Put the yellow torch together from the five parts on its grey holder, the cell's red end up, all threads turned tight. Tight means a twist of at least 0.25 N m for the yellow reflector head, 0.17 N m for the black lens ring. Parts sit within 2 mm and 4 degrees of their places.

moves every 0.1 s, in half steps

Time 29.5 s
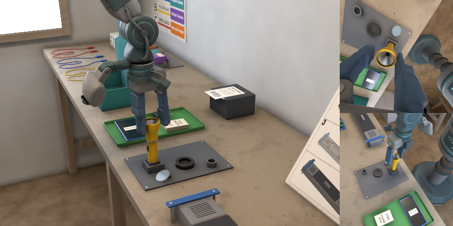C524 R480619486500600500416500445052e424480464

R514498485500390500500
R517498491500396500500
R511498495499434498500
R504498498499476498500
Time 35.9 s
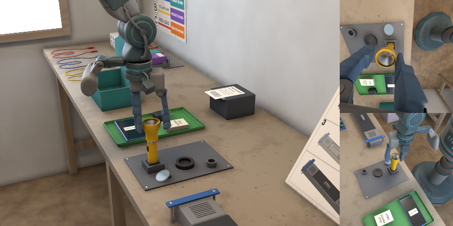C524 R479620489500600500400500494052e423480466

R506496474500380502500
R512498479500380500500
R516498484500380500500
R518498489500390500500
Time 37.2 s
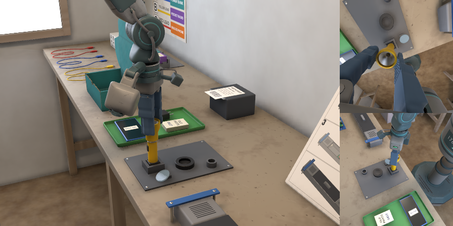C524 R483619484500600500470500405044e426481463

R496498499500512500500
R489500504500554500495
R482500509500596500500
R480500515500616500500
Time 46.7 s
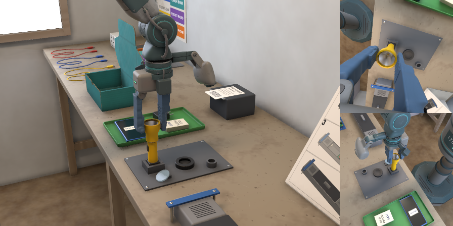C524 R490620491499600500596501527044e429486467

R501498481499598497500
R500498488498558498500
hold
hold
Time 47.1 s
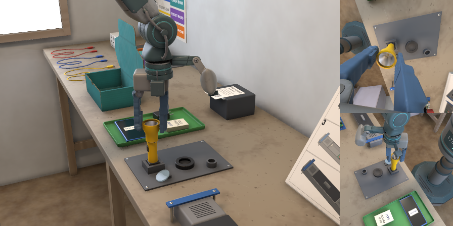C524 R490620489500600500600500493043e429486466

R500498498500502500510
hold
hold
hold
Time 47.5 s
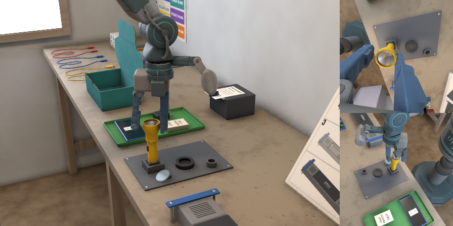C524 R491620489499600500600501492054e429486465

hold
hold
R500480500502498496500
R502460498501492490494
R503450492499472480500
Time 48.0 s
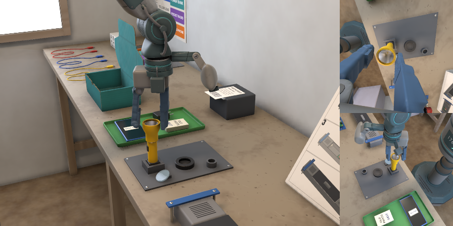C524 R491616489503600500600497495052e427483464

R503454484494448472500
R502470470490432470500
R500490454487426471500
R499506449486424472500
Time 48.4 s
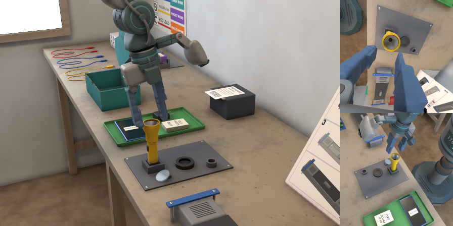C524 R492610482524597500589478540048e418475461

R499512455485422476500
R496524469485420477500
R495532479486420478500
R494538495490424482500
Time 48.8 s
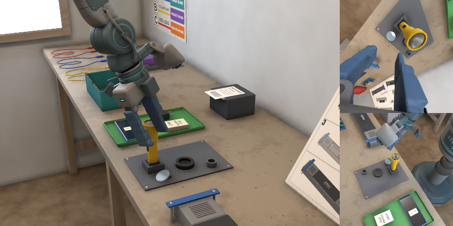C524 R492615475539592509545472585048e419474456

R494540505494428482500
R492546514496428481500
R492548518500428480500
R495554522503432481500
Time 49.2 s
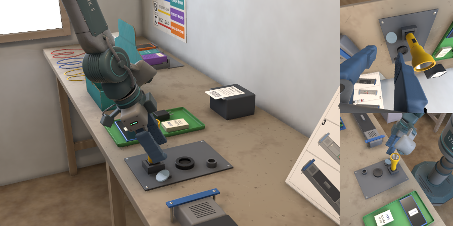C524 R491625478541587528490473596048e428481452

R497560523504440481500
R500556520504462490500
R505544514502484498500
R501522508
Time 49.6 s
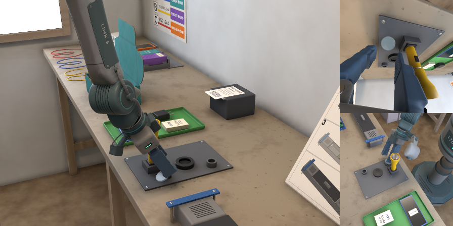C524 R491636481537583542460473588048e439493450

R497506504
hold
R498498500
R498496500
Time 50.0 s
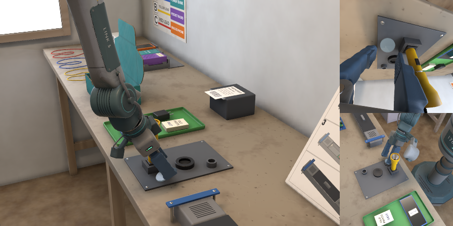C524 R492638482537583542460473588048e440493451

R495486495497504504500
R491480493495506505500
R496494497495506505500
R501514504
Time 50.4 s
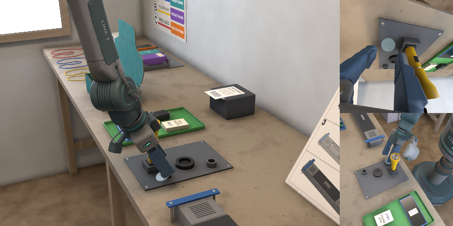C524 R491636481536585539464474590048e438491451

R501516504498500502500
hold
hold
R498496500
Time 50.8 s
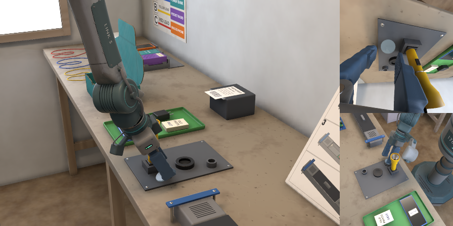C524 R491639481535585538464475590048e439493452

R498500500
R498510500
R498522500
R500526500
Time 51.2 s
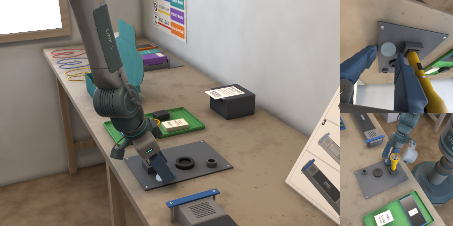C524 R491642481535586538464475590048e441495452

R498522498
R498510498
hold
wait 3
R498498502
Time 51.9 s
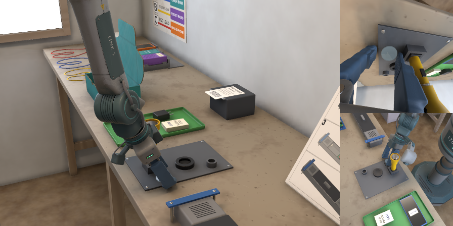C524 R492644481535585538464475590048e443497452

R497498504
hold
hold
hold
R498498500500500500494
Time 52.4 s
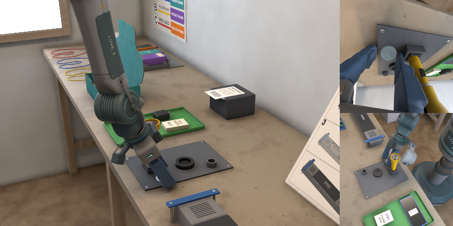C524 R492645481535586538464475590048e443497452

hold
hold
R496498501
hold
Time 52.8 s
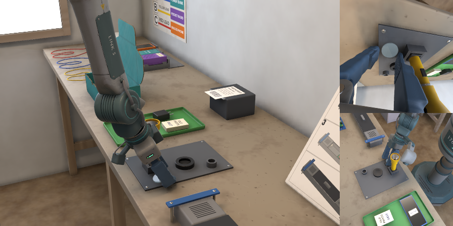C524 R492644481535586538464475590042e443497452

hold
R496498501500500500492
hold
hold
hold
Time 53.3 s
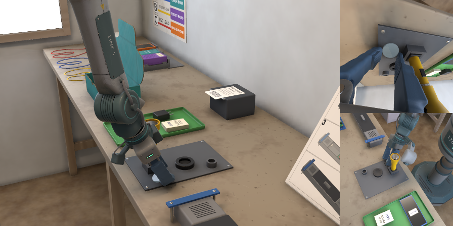C524 R491644481535586538464475590035e443497452

hold
hold
R498498502500500500512
hold
hold
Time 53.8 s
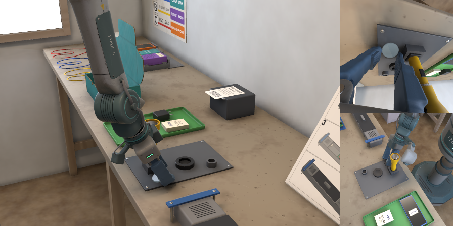C524 R491644481535586538464475590037e442497452

hold
R500498498
R498486500
R496474501
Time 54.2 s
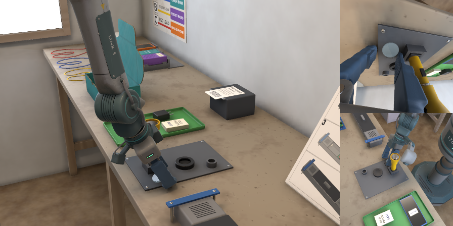C524 R492644481535586538464475590047e442497452

R495468503
R497470504
R498482502
hold
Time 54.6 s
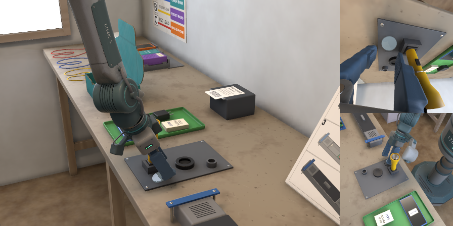C524 R491639482535586538464475590047e439492452

hold
R496494499507504495467
R494488497514510486500
R493486493515516474500
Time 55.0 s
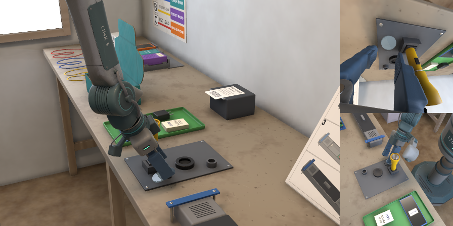C524 R491638482538583540465473590046e439493451

R495484490511518461500
R496484486497516454500
R495486482482514451500
R493490482470512455500
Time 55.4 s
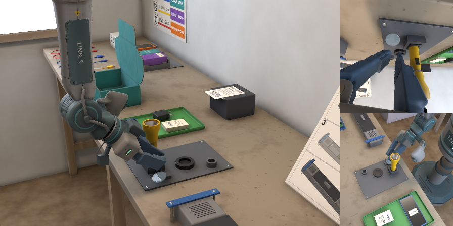C524 R490635478567566534469483593014e442497455

R492496482466510462500
R491506487474506475500
R493516490484502489500
R496512494
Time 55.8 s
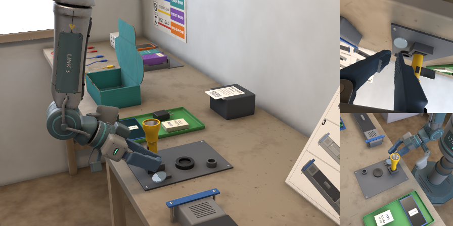C524 R489636476579557520472505596014e444504464

hold
hold
hold
R503510504
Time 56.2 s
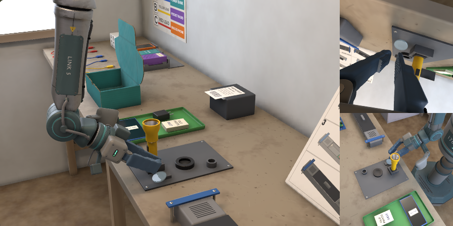C524 R489637475580557519472507596014e445505465

R509520505
R511522506
R507516504
R502514501
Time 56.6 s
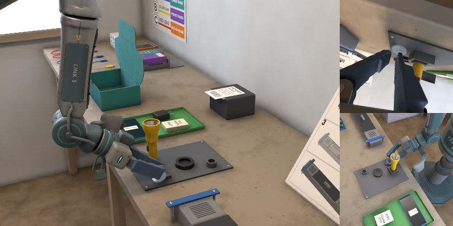C524 R491642476580557519472507596014e447510466

R499510497
R496506491
R493508483
R493512478
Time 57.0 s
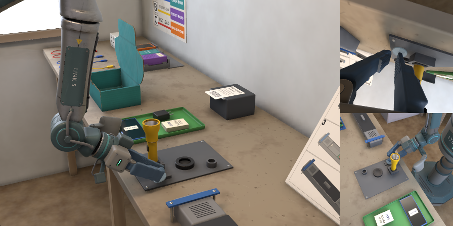C524 R491643474580557520472506596014e448511465

R497514480
R497514487
R497510492
R495500493
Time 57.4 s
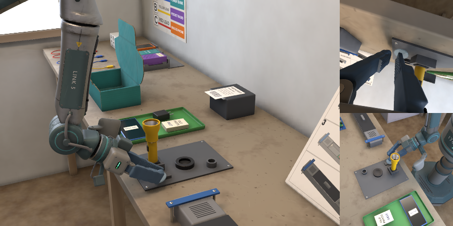C524 R490643473580556520472506596014e449512463

R491486491
R488474492
R485470495
R487480498
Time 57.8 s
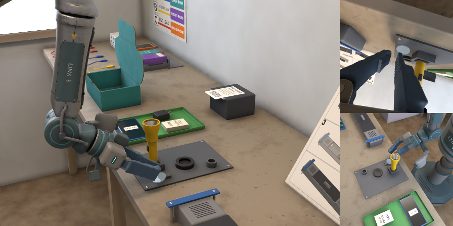C524 R488639471580557519472507596014e447508462

hold
hold
hold
R504484506499502497500
R508474515
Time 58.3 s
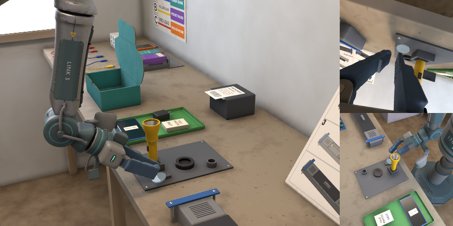C524 R488638472580557519473507596014e446506462

R509486518
R506506514
R503510506
hold
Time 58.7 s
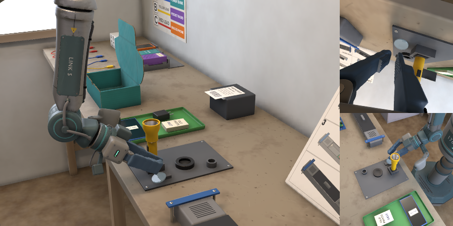C524 R490637475580557518473507596014e445506465

hold
hold
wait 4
R500498500
hold
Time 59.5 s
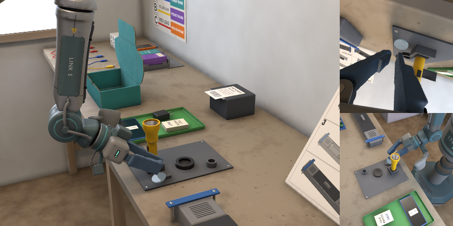C524 R490637475580557518473507596014e445506465

hold
hold
R504508502
R510518503
R512520504
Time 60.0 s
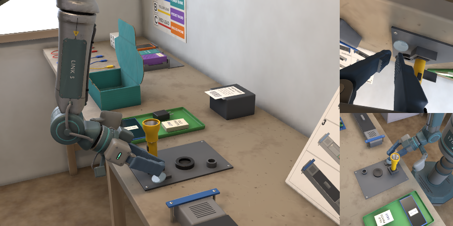C524 R491639475580557518473507596014e446508466

R508516502
R502514501
R498512499501500503500
R492512494
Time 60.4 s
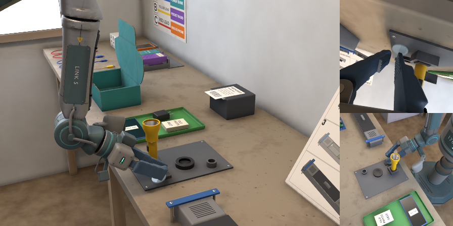C524 R493642476580557519473507596014e448511466

R486512488499500502500
R482514482
R481516481
R481514481
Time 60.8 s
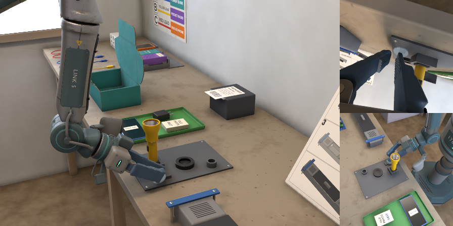C524 R491643474581556519473507596014e449512464

R482514482
hold
R492508494
R491496495
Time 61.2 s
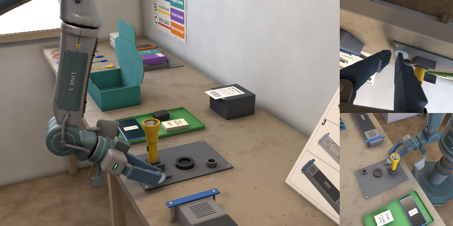C524 R489643472581556519473507596014e450513463

R488484494
R488472494
R485470494
R488480498
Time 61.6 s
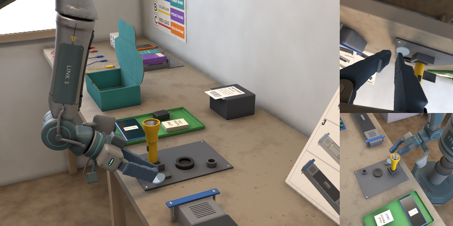C524 R487639470580557518473507596014e447508462

hold
hold
hold
R497496501488496505533
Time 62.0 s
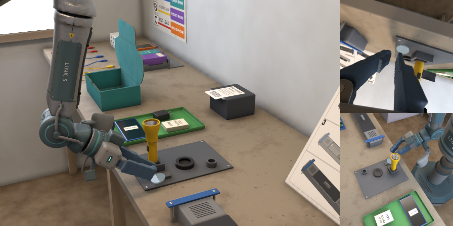C524 R486639470580557518473507596014e447507462

R496494503475490514500
R497494505464486525500
R495496504457482535500
R493496505458478545500
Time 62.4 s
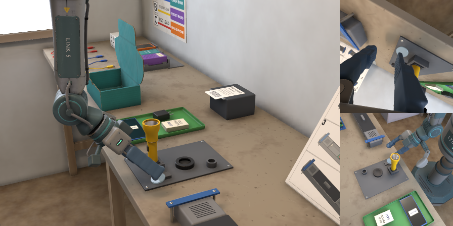C524 R486638471565576508458527587047e439496464

R490496507465476553500
R490496512481474559500
R490496512496476561500
R491494505504482545500
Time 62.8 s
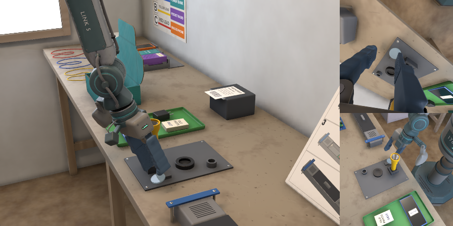C524 R484638473532594506436517575047e432487460

R494498506509488527500
R494500508511492517500
R496500507511492514500
R496500504510492516500
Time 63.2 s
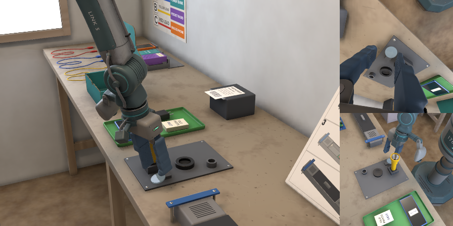C524 R483638475514598515429499570047e434488456

R496502504508492517500
R499510507508494514500
R499520510508494511500
R496518507504496507500
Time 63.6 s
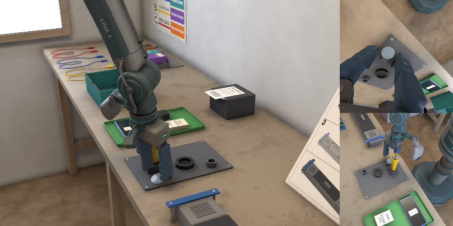C524 R483640477504598521426489566047e438492454

hold
hold
hold
R500512500
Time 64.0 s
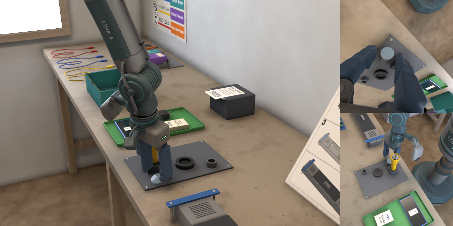C524 R483642477503598521426488566047e439493455

R500526500499500501500
R499528499
R499522499499500501500
R499510499
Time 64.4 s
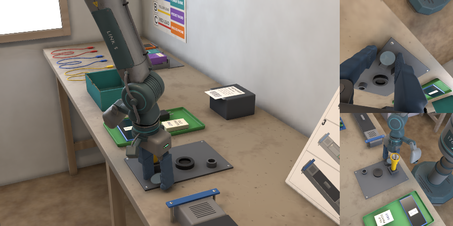C524 R484647477502598520426487566047e442497455

R499502499
hold
hold
R499498499500502500495
hold
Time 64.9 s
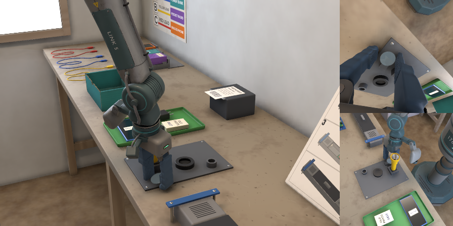C524 R484647476501598520426487566044e442498455

hold
hold
R497498500500500500491
hold
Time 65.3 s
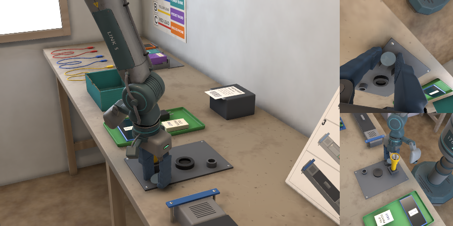C524 R484647476501598520427487567036e442498455

hold
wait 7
R497480500500498497500
R497458500501498496500
R497438500501494496500
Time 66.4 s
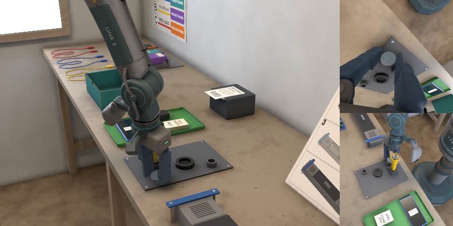C524 R484645476502598520426488566036e440494455

R497428500501488499500
R499414501499480501500
R496404501496472504500
R495402504493468504500
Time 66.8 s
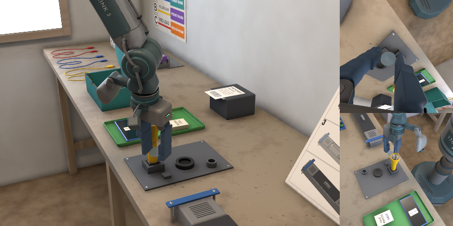C524 R483626477500598520417488555036e431483453

R495410506491468504500
R493424522486468504500
R490440535486468503500
R487466551487468504500
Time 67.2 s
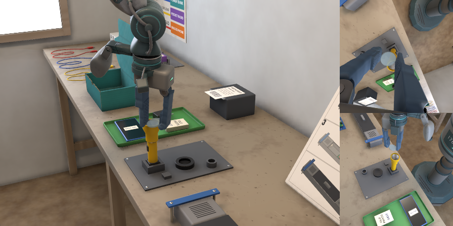C524 R482610481494599511407490535036e422477456

R486490556487470505500
R490512544491480505500
R492520523495490505500
R495514505
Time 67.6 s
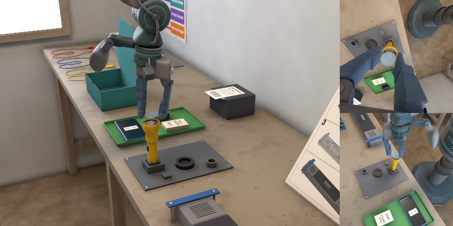C524 R480611490489599503403488521036e424480463

hold
hold
hold
R497504497500500498500
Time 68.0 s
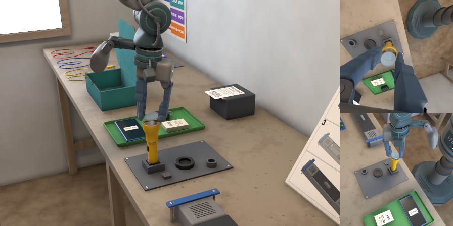C524 R480611490488599503403488520036e424480463

R494510493499500496500
R494510493
R497506497
hold
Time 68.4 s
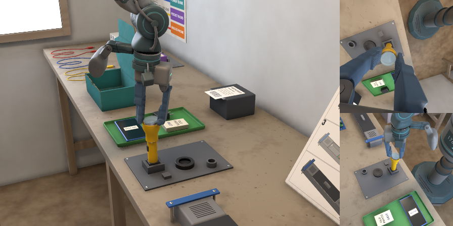C524 R480614489490599502403490521036e424480463

R498500499
hold
R496498499
R496498501
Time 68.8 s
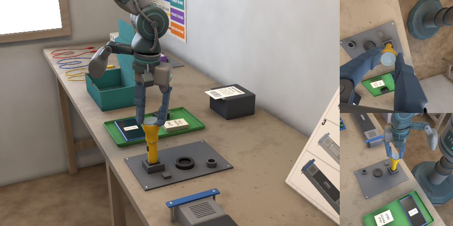C524 R480614488490599502403490521036e424480463

R498500500
hold
hold
hold
R498500500500500500503
